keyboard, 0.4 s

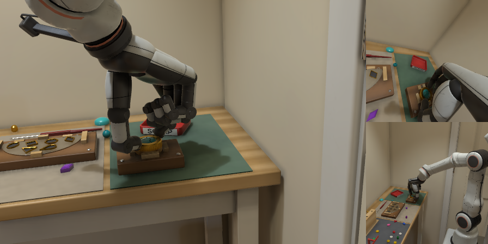R -69 259 648, 0 100 1, 61 -1 79, 21, tips 24 36 154, 24 95 156, 9 62 104, -14 57 92, -31 55 84. Camera 289, -2 33 95, 100 6 0

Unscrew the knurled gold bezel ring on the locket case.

> s1 q7 x16 middle 0 0 -2 ring 0 1 -1 little 0 1 -2
